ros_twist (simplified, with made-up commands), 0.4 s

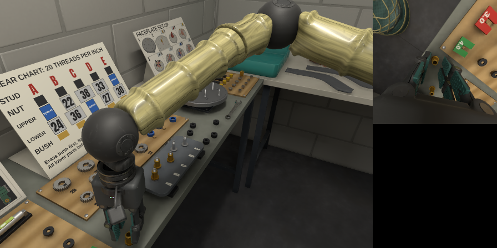R 653 206 45, 0 0 -100, 86 50 0, 29. Camera 356 402 509, 51 -67 -53, -79 -61 1

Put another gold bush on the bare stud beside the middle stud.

twist: {linear: {x: 0.003, y: -0.002, z: -0.017}, angular: {x: 0.00, y: 0.00, z: 0.00}}
gripper: {position: 0.029}
